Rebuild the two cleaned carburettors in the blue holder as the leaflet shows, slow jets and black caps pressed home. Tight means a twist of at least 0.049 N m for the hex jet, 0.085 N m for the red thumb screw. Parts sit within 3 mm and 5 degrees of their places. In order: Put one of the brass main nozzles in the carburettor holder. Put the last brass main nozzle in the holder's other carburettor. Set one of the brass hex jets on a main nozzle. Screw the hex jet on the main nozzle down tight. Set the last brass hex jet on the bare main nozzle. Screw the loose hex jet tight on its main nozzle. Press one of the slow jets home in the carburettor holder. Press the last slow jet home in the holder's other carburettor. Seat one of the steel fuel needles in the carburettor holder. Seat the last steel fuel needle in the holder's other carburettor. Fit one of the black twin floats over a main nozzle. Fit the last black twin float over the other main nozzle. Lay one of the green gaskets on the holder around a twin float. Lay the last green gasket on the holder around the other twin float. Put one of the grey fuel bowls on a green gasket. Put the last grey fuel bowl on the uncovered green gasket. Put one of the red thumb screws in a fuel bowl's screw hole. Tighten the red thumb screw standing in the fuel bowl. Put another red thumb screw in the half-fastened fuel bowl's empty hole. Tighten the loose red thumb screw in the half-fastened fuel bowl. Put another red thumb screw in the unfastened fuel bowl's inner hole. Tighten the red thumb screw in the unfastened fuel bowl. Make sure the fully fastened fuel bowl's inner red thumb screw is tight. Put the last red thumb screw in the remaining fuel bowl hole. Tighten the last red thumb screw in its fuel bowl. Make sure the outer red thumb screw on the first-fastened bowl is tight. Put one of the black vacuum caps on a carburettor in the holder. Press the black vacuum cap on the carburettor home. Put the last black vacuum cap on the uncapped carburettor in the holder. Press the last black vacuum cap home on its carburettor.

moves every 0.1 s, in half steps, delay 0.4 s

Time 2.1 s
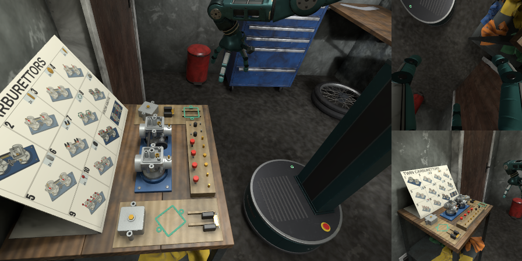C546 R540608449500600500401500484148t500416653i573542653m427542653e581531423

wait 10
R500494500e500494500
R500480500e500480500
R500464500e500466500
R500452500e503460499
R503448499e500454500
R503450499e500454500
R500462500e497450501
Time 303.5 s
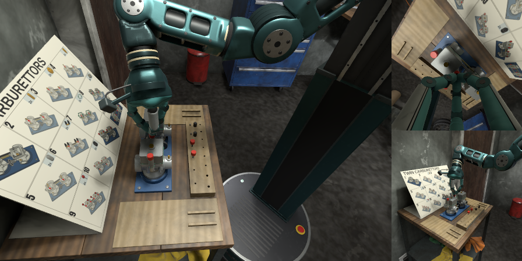C546 R480589339500600500462500592000t500492652i507504652m493504652e539535356

R502514501499620497500
R504514501500620500500
R504514500500620500500
R503512499500612500500t500506497i494496497m509495495
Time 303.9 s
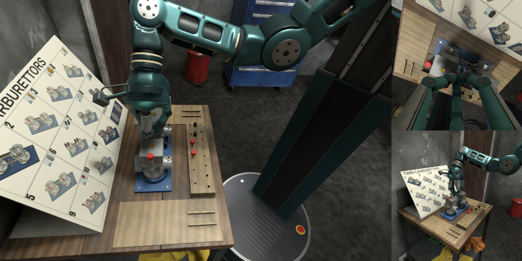C546 R480589339499600500519500598000t500492652i506504651m492504653e550543356

R503500499500574500500t500511494i487493492m516491490
R503488499500526500500t500512493i486492491m517490489
R500486500500464500500i485491491m517490489
R499492502499414502500t500512493i485491490
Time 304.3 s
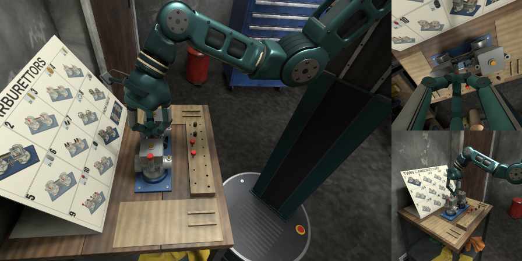C546 R480589339500600500585500553000t500492652i506503651m492504653e559548353

R499498502499388502500t500513493i483490489m518490488
R497498501499384502500t500514492i482490488m519489487
R497498501500384500500t500515492i482489487m520489486
R498500499498384499500t500512493i484491489m517490488
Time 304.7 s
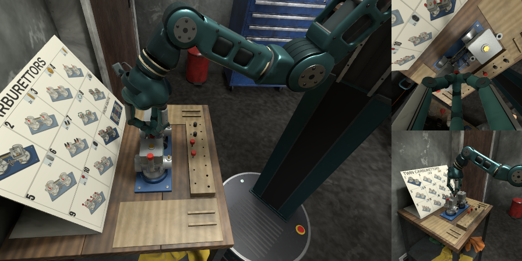C546 R480588339501600501586499550000t500493651i506503651m494503652e558547354

R498500499498382499500t500505497i493496496m509495495
R498502499500390500500t500501499i498499499m503498498
R498512499500428500500t500501499
R500522500500478500500
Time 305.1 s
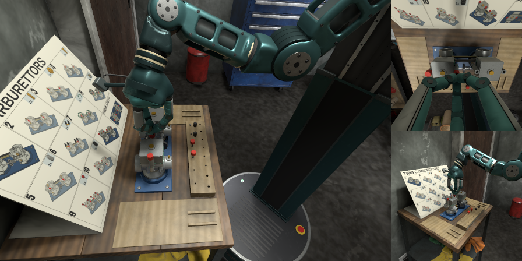C546 R480588339500600501523499597000t500493652i506503651m494503652e548541356

R500520500500540500500
R502514501500588500500
R502514501501614498500m504498498
R502514501499620497500
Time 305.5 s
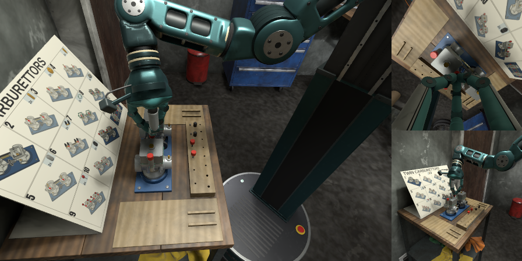C546 R480589339500600500462500592000t500491652i506504651m493504653e539535356

R502514501498620499500i498499500
R503514499500622500500
R503514499500620500500t500509495i490494494m513492492
R503512499500612500500t500511495i488493493m515492491
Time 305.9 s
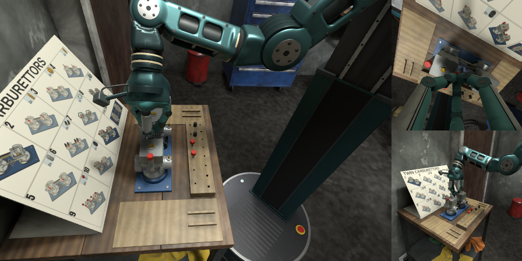C546 R480589339500600501519500598000t500491652i506503651m493504652e550542356

R503512499499574502500t500511494i487493492m516491490
R500512500t500511494i486492491m516491489
R500512500500508500500t500512494i485491491m517490489
Rt500513493i484491490m518489488
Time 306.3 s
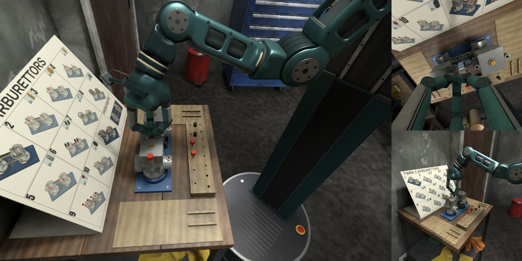C546 R480590339500600500585500553000t500492651i506503650m493504652e559548353

Rt500514492i483490489m520489487
Rt500515492i482489488m521488486
Rt500516491i481489487m522488485
R500502500t500516490i480488486m522487483
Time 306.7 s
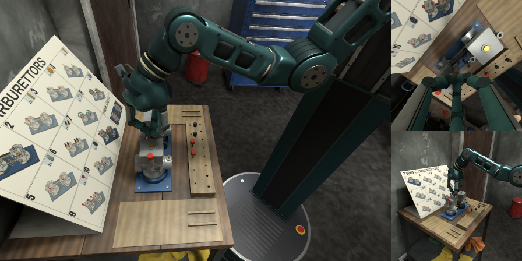C546 R480590339500600500594500533000t500493651i505503650m493504652e560548352

R500490500t500517489i479488485m523487482
R499486502500470500500t500518489i478487484m524486482
R499488502500424500500t500517490i479488485m522487483
R501496503500394500500t500517489i478487484m523487482
R500498500498384499500t500518489i477487483m524486481
R498500499498382499500t500519488i477486482m525486480
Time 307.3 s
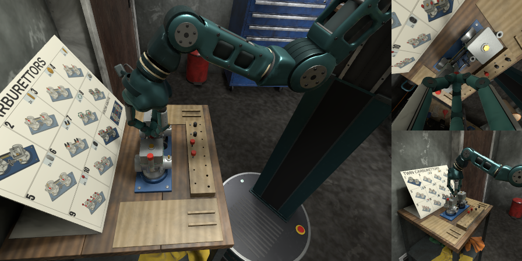C546 R480589339500600501594500533000t500493651i505503651m494503652e560548352

R496498500497382501500i476486481m525485480
R496500500499384502500
R498500499500386500500t500515491i481489486m521488485
R501508498500416500500t500509495i488493492m513492491
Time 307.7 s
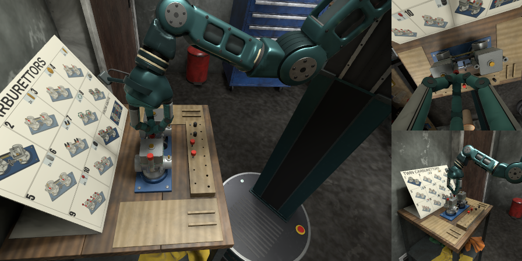C546 R481588339500600501548499588000t500493651i505503651m494503652e551544356

R501520498t500502498i497498498m505497497
R500522500500522500500t500500499i499499499m503499498
R500514500500576500500
R500514500501608498500m503498498
